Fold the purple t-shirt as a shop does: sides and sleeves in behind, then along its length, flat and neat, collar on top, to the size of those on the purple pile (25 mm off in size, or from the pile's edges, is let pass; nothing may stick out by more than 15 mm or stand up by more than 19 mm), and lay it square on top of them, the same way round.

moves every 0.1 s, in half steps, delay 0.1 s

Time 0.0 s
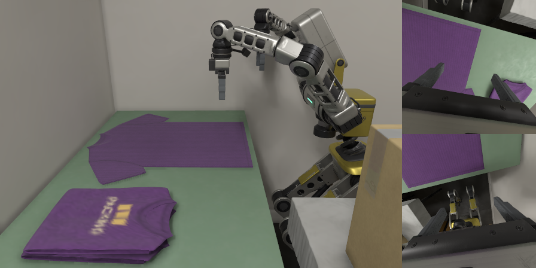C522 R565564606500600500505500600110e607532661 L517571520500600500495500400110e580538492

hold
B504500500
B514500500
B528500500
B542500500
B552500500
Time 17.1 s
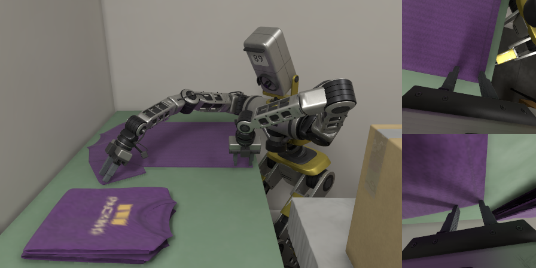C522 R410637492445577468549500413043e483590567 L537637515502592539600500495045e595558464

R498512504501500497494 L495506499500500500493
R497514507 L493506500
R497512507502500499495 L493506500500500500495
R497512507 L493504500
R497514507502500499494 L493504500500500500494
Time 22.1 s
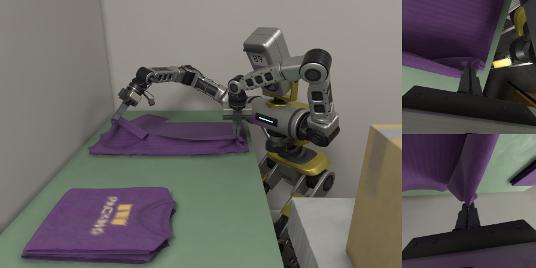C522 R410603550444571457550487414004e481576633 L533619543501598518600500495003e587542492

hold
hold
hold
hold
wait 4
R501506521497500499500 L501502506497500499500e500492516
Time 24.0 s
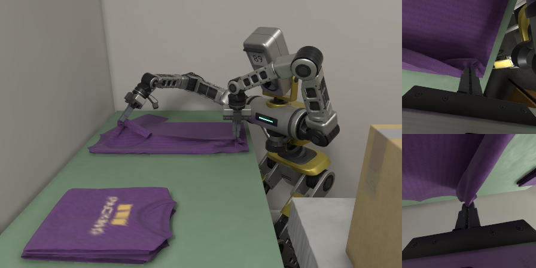C522 R411612569444568452550481415004e485590651 L534624551500599510600500495003e583541500

R503526531 L501512513496500500500e486504511
R501526528497500499500 L502512511496500500500e483506506
R501526525496500500500 L502512511496500500500e483506506
R501528525496500500500 L502514511496500500500e484506508
R501530525496500500500 L502514511496500500500e485508509
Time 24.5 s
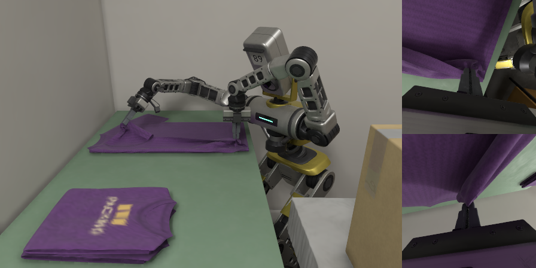C522 R412618577444566450550478416003e489598657 L534627554500600506600500495003e579541503

R501530521496500500500 L501514509496500500500e485508509
R501530521 L501514509496502500500e484506508
R500532519497500499500 L501516509496502500500e482506509
R500530516496500500500 L502514508496500500500e484508508
R501520509 L502510503
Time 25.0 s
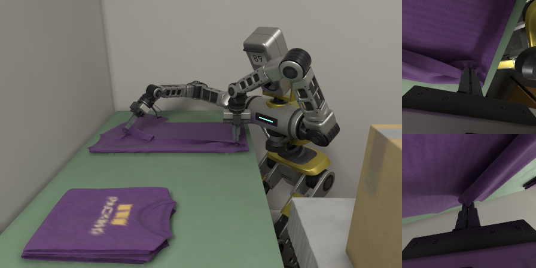C522 R412627583444564448550476417003e493604662 L535631556500600501600501495003e575543506

hold
L500500500
hold
hold
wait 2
R501502502500500500514 L502500499500500500515
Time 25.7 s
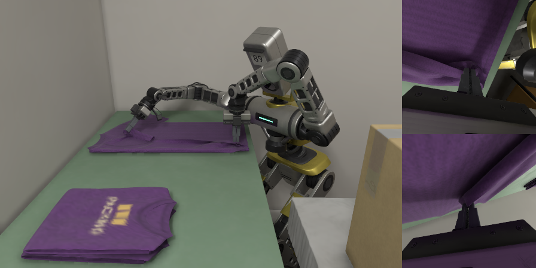C522 R412629584443563447550475417003e494606663 L535632557499600500600501495003e574544506

L504502500e495506491
R500504500 L507502500e492508486
L507502500499500498512e493508488
R500504500 L506504499
R501506502 L509504499500500500510
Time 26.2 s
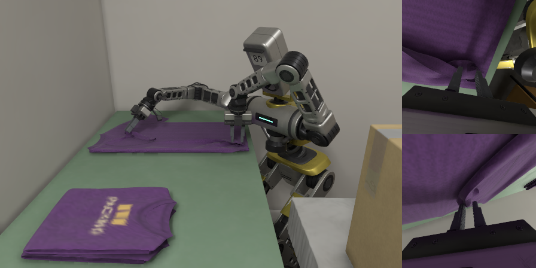C522 R412630584443563447550475417017e494606663 L536633557500600500600500495030e572545504

R504506507506500499500 L508502505504500500500
R507504515513500499500 L504500510507500500500
R507500519518500498500 L500500512509500499500
R508500521519500500500 L500500512509500499500
R509500518519500500500 L500500512509500499500
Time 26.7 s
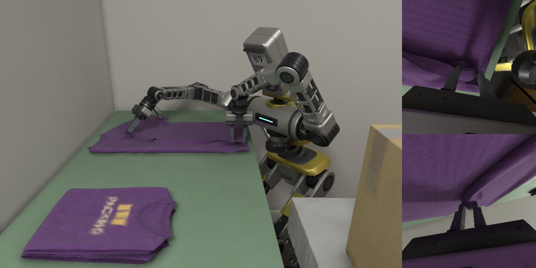C522 R413631588444569454549483415017e494606663 L537633559500600505600500495040e572546502

R509502518518500498500 L500500512509500499500
R509502518518500498500 L500500512510500501500
R507502519518500498500 L500500512510500501500
R507500519518500498500 L500500512509500499500
R508500521518500498500 L500500512509500499500
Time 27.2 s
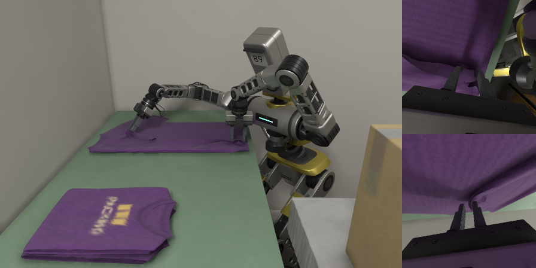C522 R416631593445576466549497413017e494606663 L537633562500599514600501495040e571547499

R510502520518500498500 L502500511509500499500
R510502520519500500500 L502500511509500499500
R509502518519500500500 L500500512509500499500
R507502519516500500500 L500500512509500499500
R509502518516500500500 L500500512509500499500
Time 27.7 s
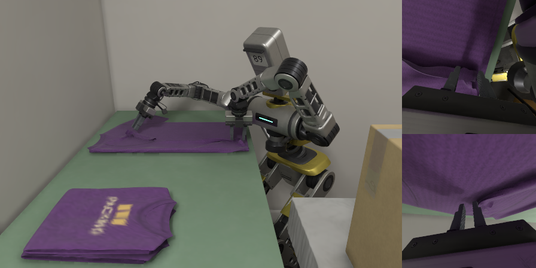C522 R418632598445581479550511414017e494605663 L538633565501598522600500495040e570549497

R510502520518500498500 L500500512509500499500
R508502521518500498500 L500500512509500499500
R507502519518500498500 L502500511509500499500
hold
L499498503
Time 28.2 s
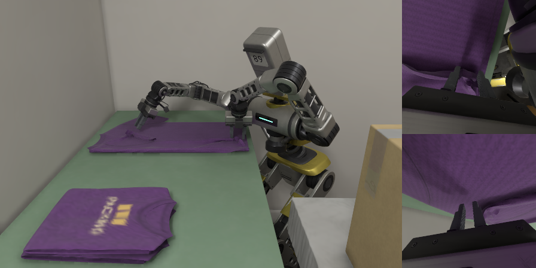C522 R420632603446584492550524417017e493604662 L538633568502596529600500495040e569551494

hold
L500500500
hold
R500498500502500499540 L499498498500500500510
R501482497503496493540 L498482497497500502500
R500464493504492488540 L495466496494500501500
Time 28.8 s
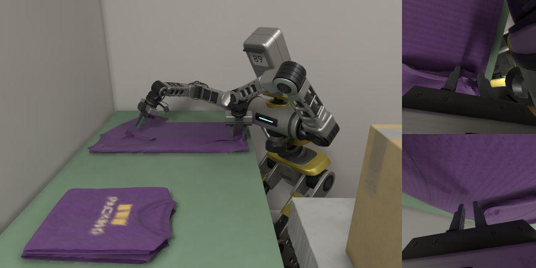C522 R420632603447584492550524417050e492603661 L538633568502596529600500495050e569550494

R502456487505490485500 L494460494493500500500
R502462480505490485500 L494464490493500500500
R500470474506490487500 L491470485491500501500
R500476469506490487500 L490476483491500501500
R501482467505490485500 L490482480493500500500
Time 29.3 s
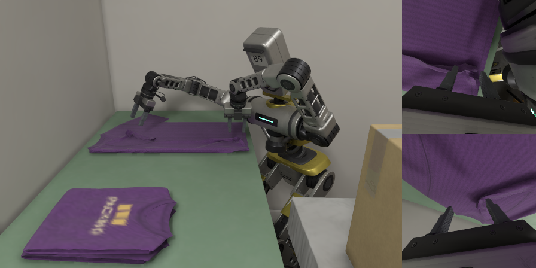C522 R420622599458590492560521423075e488595656 L536624566501597523600501495050e572548494

R503486463505490485500 L489484478493500500500e509492504
R502492461505490485500 L488490477491500501500
R501498460505490485500e483466457 L488496477491500501500
R501504460505490485500 L488502477491500501500
R503506458506490487500 L488506477491500501500
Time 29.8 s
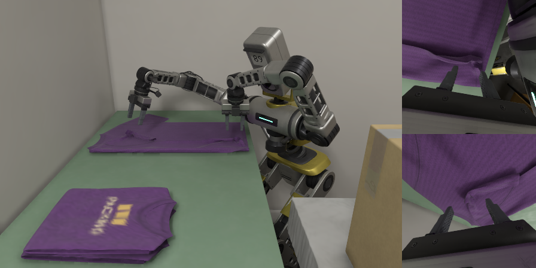C522 R421620588473596493570515431075e482585642 L533620559500599515600500495050e574547495

R502514461505490485500 L490512476491500501500
R502520461505490485500 L490518476493500500500
R501526464505488485500 L490524480493500500500
R501530467503488486500 L491528482491500501500
R500536474503490486500 L493534485491500501500
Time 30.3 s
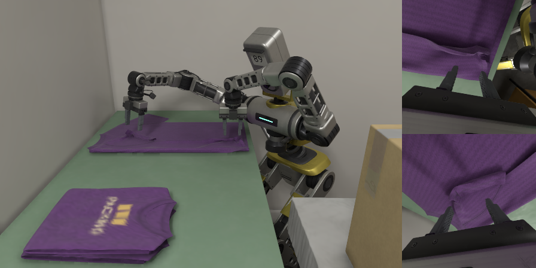C522 R421624578486599496578509438075e478583632 L530624554500600508600500495050e573548495

R501540478506490487500 L495540489491500501500
R500546484506490487500 L496546490491500501500
R502548492504490488500 L497546495493500500500e483504522
R505532504502494492500 L500530504500500500500
R509510515 L504510514505500501500
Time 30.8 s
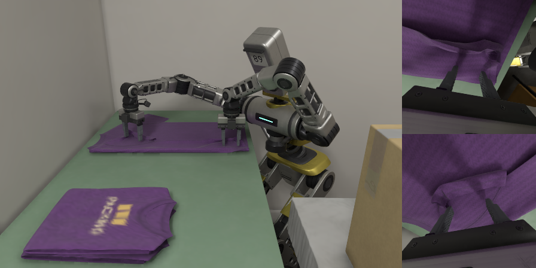C522 R422636573500600500584500446075e474586623 L529636551500600500600500495050e568549500

R513500520 L506500517509500499500
R514500522 L507498519509500499500
R513500520 L507498519509500499500
R514498519 L507498519509500499500
R513500520 L506500517509500499500
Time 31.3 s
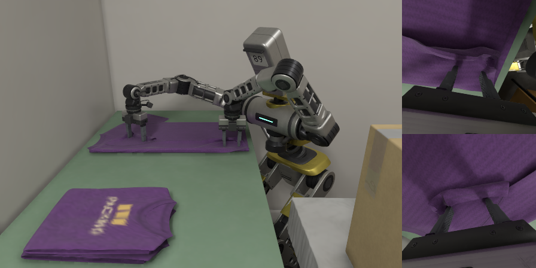C522 R425637578500600500584500446075e475587629 L530636555500600507600500495050e568550498

R514500522 L506500517507500500500
R513500520 L506500517507500500500
R513500520 L507500519509500499500
R513500520 L506500517509500499500
R513500520 L506498517509500499500
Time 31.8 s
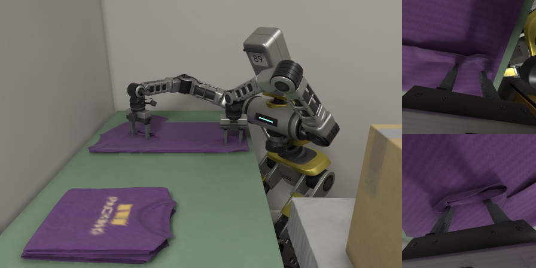C522 R428637583500600500584500446075e477588636 L532636560501599515600500495050e567551497

R513500520 L506498517509500499500
R513500520 L506500517509500499500
R513500520e510500520 L507500519509500499500
R513500520 L507500519509500499500
R514500519 L506500517509500499500
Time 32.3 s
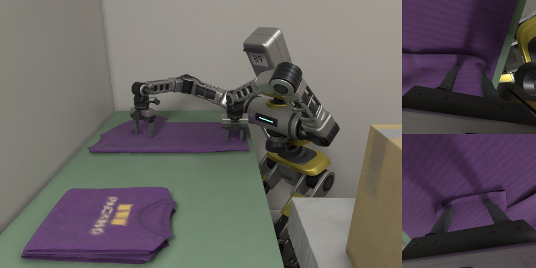C522 R432636589500600500584500446075e481590643 L534636565501597523600500495050e566552496

R513500520 L506500517509500499500
R513500520 L506498517507500500500
R513500520 L506498517507500500500
R513500520 L506500517509500499500
R513496520 L506496517509500499500
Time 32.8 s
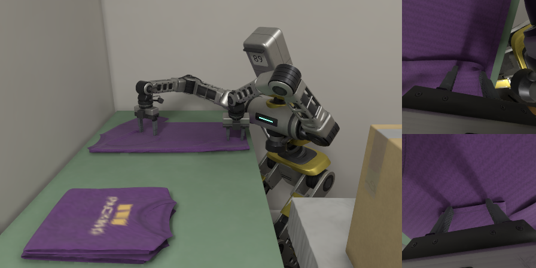C522 R435636595500600500584500446075e483592649 L535636570501595531600500495050e565554495

R514476522 L504476514
R514458522 L501458509503500501500e516486500
R508466514 L500466504e513488499
R503488505
hold
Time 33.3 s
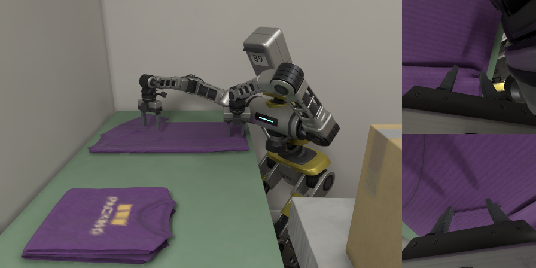C522 R438630600500600500584500446075e485593652 L536629573501594534600501495050e567552494

hold
R511492498499492498470 L495494491501490502495
R521484496496484498500 L490488483499480503500
R527480495496482498500 L488486477500476504500
R527482495496480498500 L485486476502476503500
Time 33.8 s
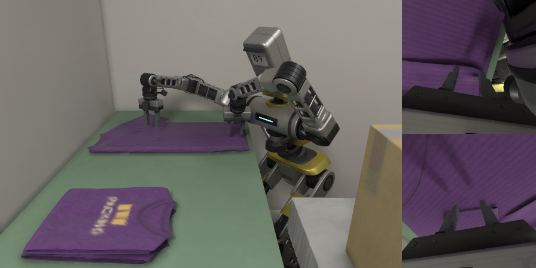C522 R441628599501600499587499451045e486593652 L535628571498594534600501502045e569550494

R526482493496480498500 L484484474502476503500
R528482492496480498500 L483484473502474503500
R529482489495478499500 L484484470500472504500
R532482487495478499500 L482486467500472504500
R532482487495478496500 L481486465500472504500
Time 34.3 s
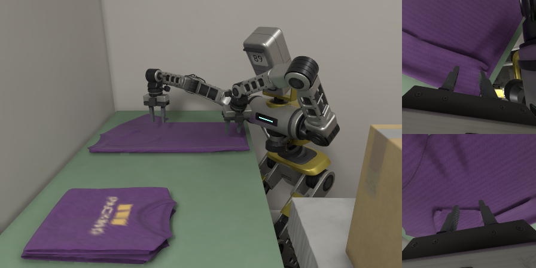C522 R448624597503600495595496469045e487594654 L531624564486593534596505526045e578546491

R531484486495476496500 L482486462503472505500
R532484483495476499500 L480486460503470505500
R533484482495476499500 L478486457500470504500e539484502
R532486480495476496500 L477486455500470504500e536484506
R534488479495476496500 L478486453501468506500
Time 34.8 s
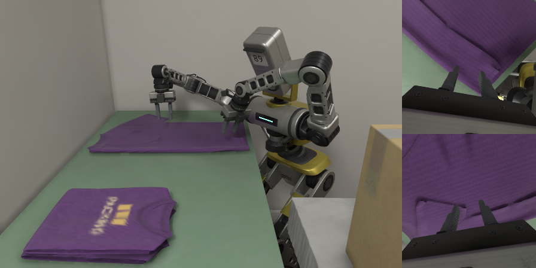C522 R457619593506599491599493491045e488593655 L526620553474592530586508551045e587543489

R535488476495476496500 L478488448501468506500
R536488475493474497500 L477488446500468504500e524498493
R535490474493474497500e500486496 L473490444502468503500e515506482
R535490474493474497500 L473490441503468505500e510510475
R536490471493476497500 L474490438501468506500e508512471
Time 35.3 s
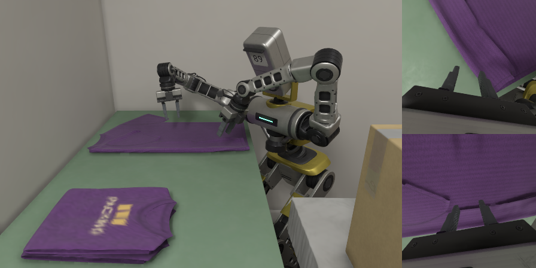C522 R466616587512599488598490515045e487591653 L519617539462590522566510574045e594541488

R536492471495476496500 L473490437500468504500e507514473
R538494470495474496500 L472490435500466504500e507514477
R538494467493472497500 L471492433501466506500e505512478
R537494468493474497500 L472492431501468506500e503514475
R536496466493474497500 L470494427500468504500e499518472
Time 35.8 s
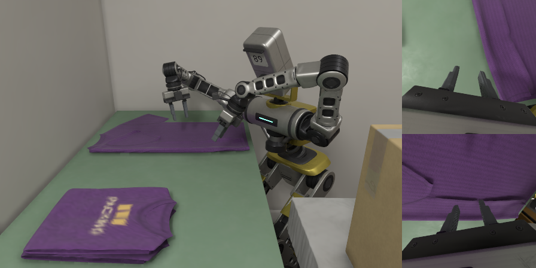C522 R476614579517598487592489539045e486587650 L512614522452587510540511591045e596545480

R537498465493474497500 L470496424501466506500e500514481
R539496464493474497500 L470494424501466506500e500512484
R538498467493474497500 L470494424503468505500e496514482
R537498465493474497500 L468496421502468503500e493512488
R537498465493476497500 L469498418500468504500
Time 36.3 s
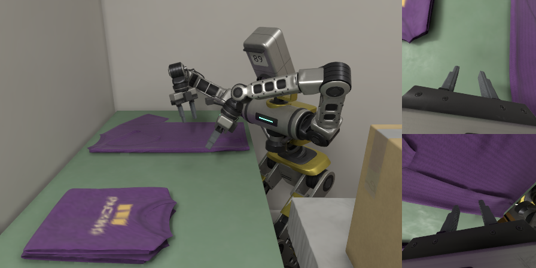C522 R487613569523596486579490560045e483583645 L503613502447585497510510599045e596549474

R537500465495476499500 L469498418501468506500e488512488
R539502464493476497500 L469498418501468506500e486520481
R538500463495474496500 L469500416500468504500
R537500465495476496500 L469500416500470504500
R536502466493476497500 L469498416501470506500e478522483
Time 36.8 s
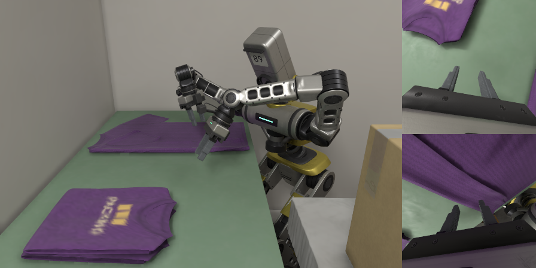C522 R497613560528595487562492578045e481579636 L495612479447583482480508598045e592553471

R537502468493476497500 L469500416501470506500e475526482
R536502466495478499500 L469502416500470504500e471530483
R536504466495478499500 L469502418500472504500e469534484
R535504469495478496500 L470502417501472506500
R533504470495478496500 L470504417500472504500
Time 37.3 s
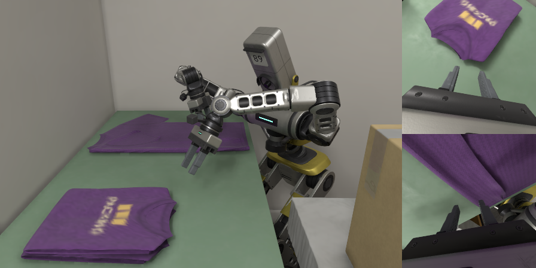C522 R507613550533594489544495590045e479575626 L486613457450581469454505588045e585561466

R533502470495480499500 L470504420500474504500
R533502470495480499500 L472504419500474504500
R533504473496480498500e500490465 L473504421500474504500e457540498
R531504474496480498500e500490465 L472504423500476504500
R528502476496484498500e499494468 L475504429502478503500
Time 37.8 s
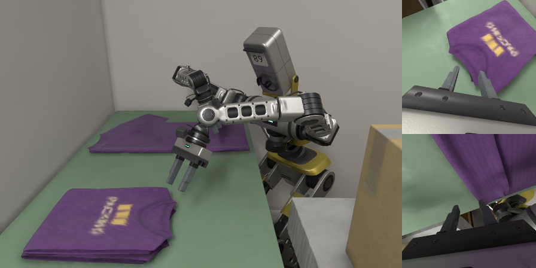C522 R517614542537593493523498597045e477573614 L478614432457580458431502573045e571572466

R518502487496490498500e500498481 L485502456
L493500485498496501500
hold
hold
hold
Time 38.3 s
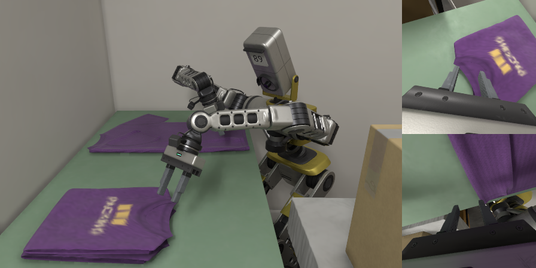C522 R520615539538592493517500599045e477573611 L475614425460579454426501567045e567575468

Re514476503
Re529452508
Re543432513
Re559412516
Re553432510
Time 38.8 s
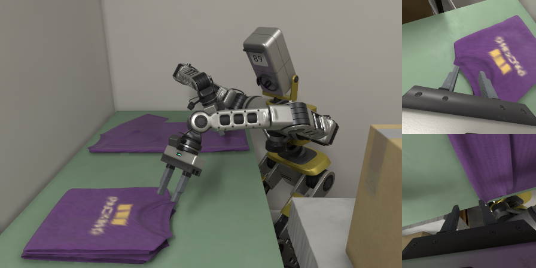C522 R520615539538592493517500599045e485562614 L475614425460579454426501567045e567575468

Re546448502
Re551448499
Re553450495
Re556452492
Re558456488
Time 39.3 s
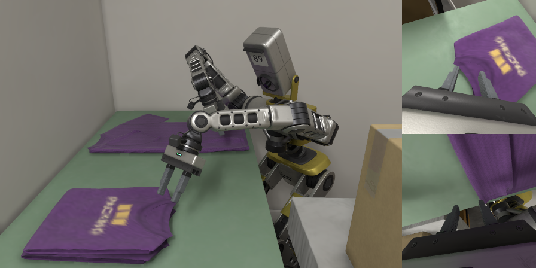C522 R520615539538592493517500599045e498548614 L475614425460579454426501567045e567575468

Re545468489
hold
hold
hold
B502500500
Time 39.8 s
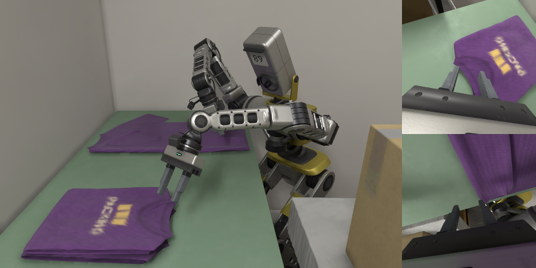C522 R520615539538592493517500599045e504544612 L475614425460579454426501567045e567575468

B511500500
B520500500
B520500500
B511500499
B502500495
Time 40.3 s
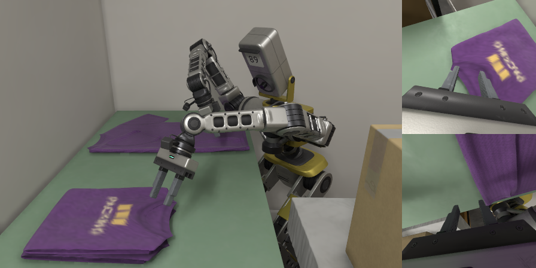C522 R514615535538592493517500599045e499544608 L470615420460579454426501567045e562575464

B498500489
R500500500 B499500481
B500500474
L498500501 B500500466
L499500503 B500500460
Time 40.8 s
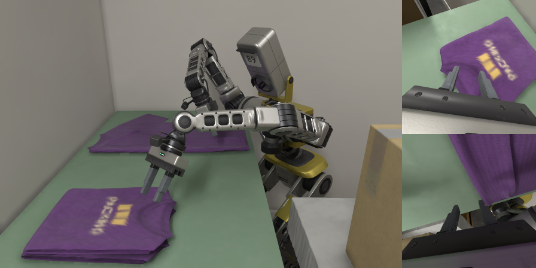C522 R512615540538592491524500597045e502544615 L460614428457579457430501572045e553575466

B500500453
L498500501 B500500447
B500500441
B500500436
B500500431
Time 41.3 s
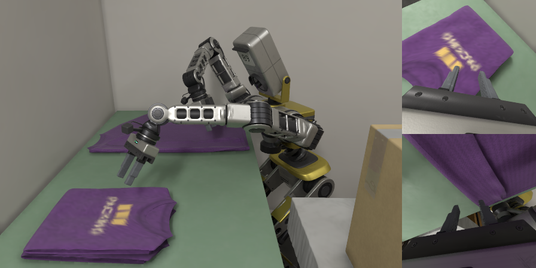C522 R509615554535592483542500591045e514544630 L435614455449579466445501584045e533575474

R499500503 L498500501 B500500427
B500500424
L499500503500502500500 B500500421
B500500418
B500500417
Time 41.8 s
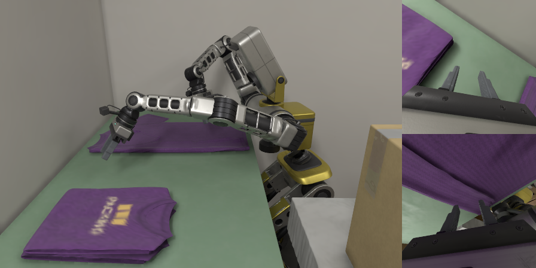C522 R508615573530592475564500577045e530544644 L412614495442579480469501595045e513575488

B500500416
B500500416
B500500416
B500500417
B500500419
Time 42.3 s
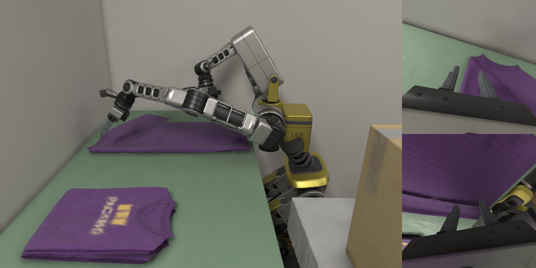C522 R513615596521592467584500554045e557544657 L398614552439579499500501600045e492575513

B500500422
B500500425
B500500428
B500500433
L499500498 B500500438
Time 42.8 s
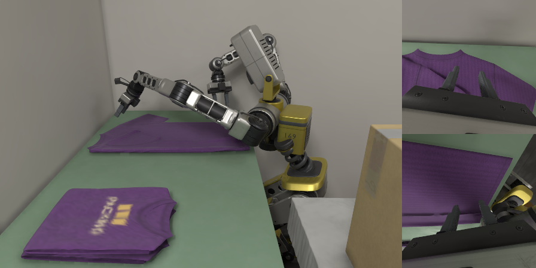C522 R526615616509592462597500524045e588544660 L403614610442579518531501595045e479575546

R499500498 B500500444
B500500449
B500500455
L501500497 B500500462
B500500470
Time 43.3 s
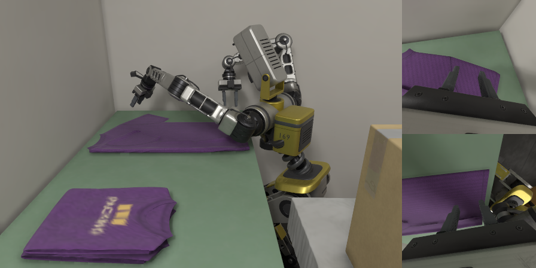C522 R536615625502592461600500505045e605544657 L415614644447579529549501587045e477575565

B500500477
B500500484
R499500498 L498500497 B500500491
hold
hold
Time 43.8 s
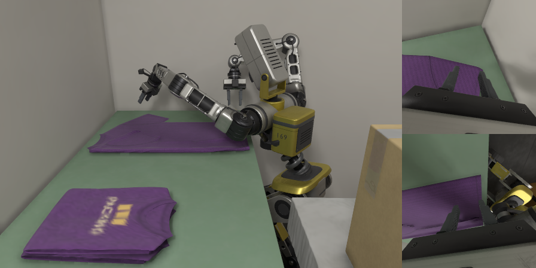C522 R540615628499592461600500499045e610544655 L420614654449579533555501584045e477575570

hold
hold
R503516501e499510514 L498516508
R504532500500502500500e498520527 L498532515501502502500
R505540501e496524533 L496542521
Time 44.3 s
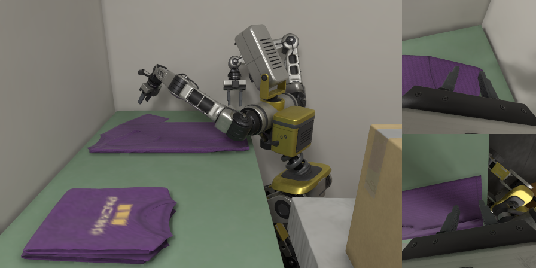C522 R541618628499592461600500498045e609546658 L420618655449579533555501583045e477577571

R503538501500502500500e496524533 L497540518501502502500
R503538501500504500500e496526533 L497540518
R504538500e495526531 L497540518503502501500
R505540501500502500500e495526531 L497538518
R505540501500502500500e494528529 L495538519501504502500
